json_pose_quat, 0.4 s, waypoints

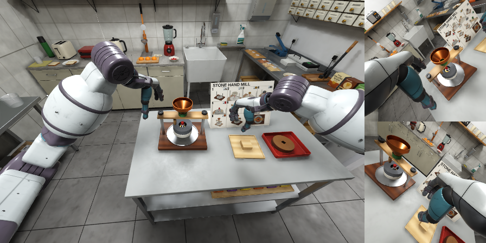R 587 -261 242, -1 0 -100, 96 29 -1, 55, tips 21 20 153, 34 95 154, 9 96 155. L 606 136 326, 1 0 -100, -96 30 -1, 111, tips 22 7 153, 34 -124 155, 9 -124 155. Base. Head 1 44. Camera 128 2 689, 72 1 -69, 1 -100 0
{"right": {"position": [0.587, -0.261, 0.242], "rotation": [0.002, -0.597, -0.802, 0.003], "gripper": 0.055, "thumb": [0.021, 0.020, 0.153], "index": [0.034, 0.095, 0.154], "middle": [0.009, 0.096, 0.155]}, "left": {"position": [0.606, 0.136, 0.326], "rotation": [0.004, -0.593, 0.805, -0.003], "gripper": 0.111, "thumb": [0.022, 0.007, 0.153], "index": [0.034, -0.124, 0.155], "middle": [0.009, -0.124, 0.155]}, "base": [0.000, 0.000, 0.000], "head": [0.009, 0.767]}

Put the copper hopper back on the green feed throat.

{"right": {"position": [0.588, -0.260, 0.242], "rotation": [0.001, -0.597, -0.803, 0.003]}, "left": {"position": [0.607, 0.135, 0.326], "rotation": [0.002, -0.594, 0.805, -0.001], "gripper": 0.110, "thumb": [0.022, 0.008, 0.153], "middle": [0.008, -0.124, 0.155]}}
